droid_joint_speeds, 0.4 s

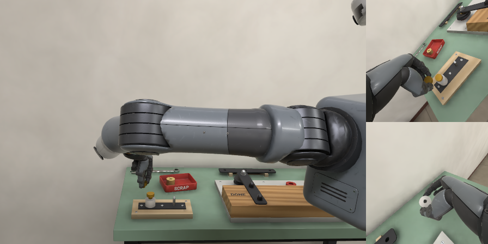R joints -11 62 -14 118 6 -70 145, 533 -451 89, 67 12 -73, 4 -99 -14, 14, tips 16 25 123, 25 68 125, 6 44 65, -13 41 58. L joints 61 84 -82 85 -51 36 128, 595 302 114, 2 0 -100, -72 69 -1, 16, tips 17 -31 123, 25 -65 125, 6 -63 125, -14 -43 56. Torso joints 699. Base. Camera -294 729 571, 82 -52 -25, -53 -85 5

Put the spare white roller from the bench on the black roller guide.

[0.02, 0.02, 0.03, 0.12, 0.05, -0.10, -0.05, 1.00, 0.000, 0.000, 0.000, 0.000, 0.000, 0.000, 0.000, 0.003, -0.004, 0.000, 0.003, -0.003, 0.00, 0.00, 0.00, 0.00, 0.00, 0.00, -0.01, 0.99, 0.000, 0.000, 0.000, 0.000, 0.000, 0.000, 0.000, 0.000, 0.000, 0.000, 0.000, 0.000, 0.000, 0.000, 0.000, 0.000]
